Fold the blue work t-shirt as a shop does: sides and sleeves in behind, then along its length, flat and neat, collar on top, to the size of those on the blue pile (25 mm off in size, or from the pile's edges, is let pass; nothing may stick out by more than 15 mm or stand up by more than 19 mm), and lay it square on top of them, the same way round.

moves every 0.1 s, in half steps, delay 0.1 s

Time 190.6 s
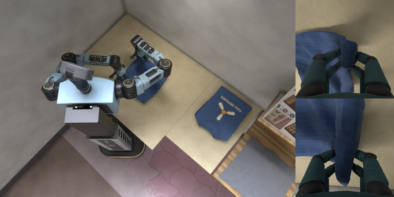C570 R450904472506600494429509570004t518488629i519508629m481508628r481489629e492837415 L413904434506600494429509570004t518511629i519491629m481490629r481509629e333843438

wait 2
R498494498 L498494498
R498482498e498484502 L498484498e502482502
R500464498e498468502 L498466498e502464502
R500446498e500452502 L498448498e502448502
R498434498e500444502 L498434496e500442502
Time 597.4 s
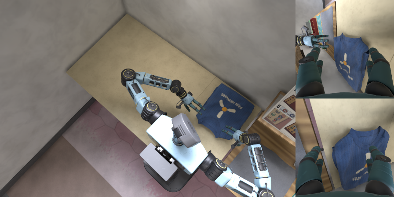C570 R599896318474593527435462566112t519434631i519566631m481566631r481434631e614840226 L543882360560561448453579540112t519566631i519434631m481434631r481566631e435839402

R506480482516496516500
R506482484516496516500
R506482484516496516500
R508484484516496518500
R508484484516496518500
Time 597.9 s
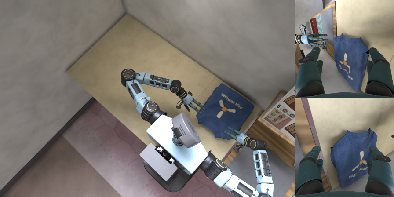C570 R600892315463586536438448559112t519434631i519566631m481566631r481434631e611832220 L543882360560561448453579540112t519566631i519434631m481434631r481566631e435839402

R508486484516496518500
R508486484516496516500
R510486484516496516500
R510486486516496516500
R510488486516496518500
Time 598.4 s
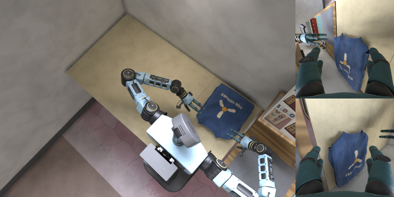C570 R602889312452576543443435551112t519434631i519566631m481566631r481434631e608826217 L543882360560561448453579540112t519566631i519434631m481434631r481566631e435839402

R508488488516496518500
R508490488516496518500
hold
hold
hold
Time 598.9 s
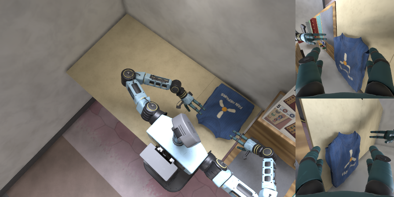C570 R604887310443565549450424543112t519434631i519566631m481566631r481434631e607825216 L543882360560562448453579540112t519566631i519434631m481434631r481566631e435839402

hold
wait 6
R502508502t500504501i500494502m500494502r500506502
R506518504498500498500t500514504i500479505m500479505r500521505
R510526506498500496500t500505500i500496500m500496500r500504500
R512528506496502496500t500502499i500499498m500499498r500501498
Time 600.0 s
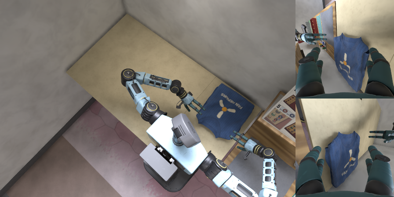C570 R604887310442564550451424542107t519438632i519561633m481561633r481439633e608826217 L543882360560562448453579540112t519566631i519434631m481434631r481566631e435839402

R512530506496502496500t500498498i500504497m500505497r500496497
R512530506496502494500t500502499i500500498m500501498r500500498
R512530506t500503499i500497499m500497499r500503499
R512528508496500494500t500504500i500496500r500504500
R512528508t500504500i500496500m500496500r500504500
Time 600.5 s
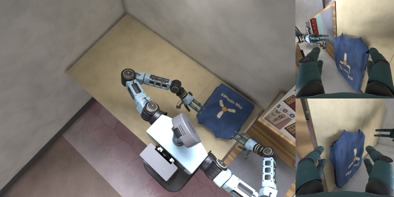C570 R607893311444567549449426544098t519443631i519557631m481558631r481443631e610830219 L543882360560562448453579540112t519566631i519434631m481434631r481566631e435839402

R512528508496502494500t500505500i500495500m500495500r500505500
R512528506496502494500m500495500
R512526506t500504500i500496500m500490500r500504500
R512526506496500496500t500505500i500495500m500495500r500505500
R510526508496500496500t500505500i500490500m500495500r500510500
